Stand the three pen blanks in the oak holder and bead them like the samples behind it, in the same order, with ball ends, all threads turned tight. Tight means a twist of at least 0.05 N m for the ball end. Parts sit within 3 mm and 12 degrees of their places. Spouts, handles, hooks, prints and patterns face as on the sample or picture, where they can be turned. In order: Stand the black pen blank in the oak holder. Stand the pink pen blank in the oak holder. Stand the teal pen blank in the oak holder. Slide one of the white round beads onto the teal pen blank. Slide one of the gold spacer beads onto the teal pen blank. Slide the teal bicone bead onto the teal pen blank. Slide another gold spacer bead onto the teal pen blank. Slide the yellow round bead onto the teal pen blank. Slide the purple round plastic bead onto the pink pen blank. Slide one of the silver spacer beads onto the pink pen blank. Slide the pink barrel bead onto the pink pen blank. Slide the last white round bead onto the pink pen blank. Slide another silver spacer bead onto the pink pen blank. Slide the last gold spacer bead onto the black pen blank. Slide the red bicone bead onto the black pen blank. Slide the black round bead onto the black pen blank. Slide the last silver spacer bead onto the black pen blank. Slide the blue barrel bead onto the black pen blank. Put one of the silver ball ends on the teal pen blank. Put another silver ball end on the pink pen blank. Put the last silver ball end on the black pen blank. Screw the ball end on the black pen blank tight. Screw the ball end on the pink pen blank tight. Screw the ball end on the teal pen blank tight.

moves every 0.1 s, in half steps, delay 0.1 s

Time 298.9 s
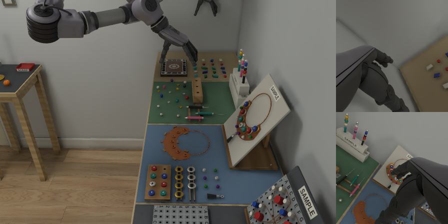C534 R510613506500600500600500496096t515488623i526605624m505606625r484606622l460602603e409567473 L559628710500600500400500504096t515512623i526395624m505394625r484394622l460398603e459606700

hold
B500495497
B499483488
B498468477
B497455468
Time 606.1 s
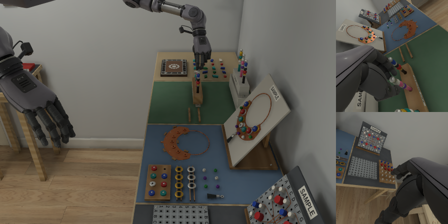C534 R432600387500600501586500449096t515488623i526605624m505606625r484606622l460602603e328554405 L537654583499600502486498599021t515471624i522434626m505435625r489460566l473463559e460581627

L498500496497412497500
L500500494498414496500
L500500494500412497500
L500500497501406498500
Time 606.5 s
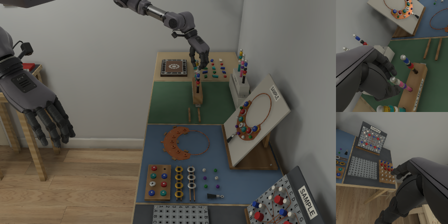C534 R432600387500600500586500449096t515488623i526605624m505606625r484606622l460602603e328554405 L537654582499600500422499562021t515471624i522434626m505435625r489460566l473462559e447584630

L503500497501400498500
L503500497501398498500
L503500497501402498500
L501500498503416497500
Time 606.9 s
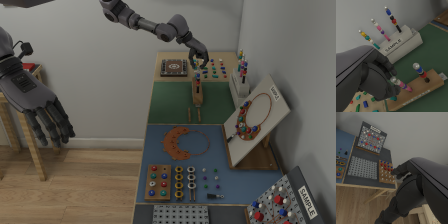C534 R432600387500600500586500449096t515488623i526605624m505606625r484606622l460602603e328554405 L537654582499600499400499494021t515471624i522434626m505435625r489460566l473462559e439598615

L501500498503440500500
L501500498503472500500
hold
L499500502
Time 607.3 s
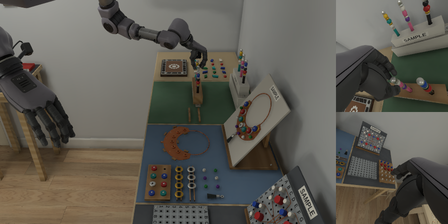C534 R432600387500600500586500449096t515488623i526605624m505606625r484606622l460602603e328554405 L537654581500600500413500451021t515471624i522434626m505435625r489460566l473462559e439605601

L500500500500500500500
Lt500497500i500504500m500503500
L500500500t500495500i499506500m500505500
hold
Lt500496500i499506500m500505500
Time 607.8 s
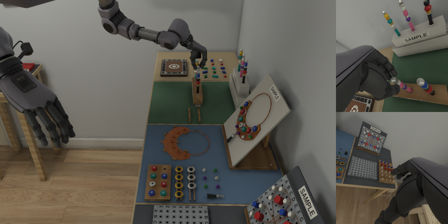C534 R432600387500600500586500449096t515488623i526605624m505606625r484606622l460602603e328554405 L537654581500600500413500451016t515469624i522438626m505438625r489460566l473462559e439605601

Lt500496500i499506500m500505500
Lt500496500i499506499m500505500
Lt501501500i500501499m500505500
Lt501495498i500504498m500501499
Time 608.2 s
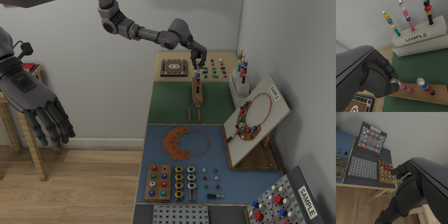C534 R432600387500600500586500449096t515488623i526605624m505606625r484606622l460602603e328554405 L537654581500600500413500451008t514466625i521443626m505443625r489460566l473462559e439605601

Lt502487496i499507498m500503498r500500498l500500498
Lt501483494i499509497m500504497r500500497
L500500500500514500500m500506497l500500497
L500500500500544500500t502485495r500500497
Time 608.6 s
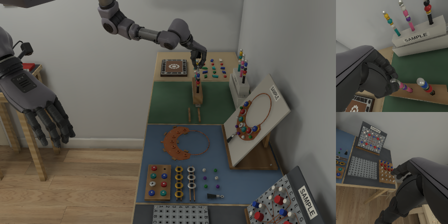C534 R432600387500600500586500449096t515488623i526605624m505606625r484606622l460602603e328554405 L537654581500600500413500451006t515465624i521444626m505444625r489460565l473462558e439605601

L499500502500572500500i499509497r500500497l500500498
L497500500499594502500t502484495i499510497m500507497l500500498
L497498497499590502500t502482494i499511496m500508496r500500497l500500498
L498498499498566499500t502481493i499512496l500499498
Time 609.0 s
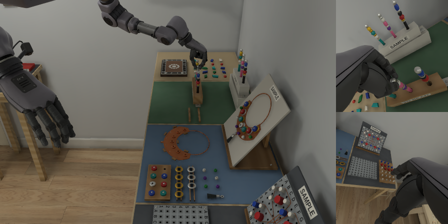C534 R432600387500600500586500449096t515488623i526605624m505606625r484606622l460602603e328554405 L537654581500600500401500488005t515464624i521444626m505444625r489460561l473462556e438598615

L498498499498546499500i499512495r500499497l500499498
L497498500497538500500m500509496l500499498
L500498500499536502500r500499498l500499498
L500498500500536500500t501487496i499509497m500506497r500499499
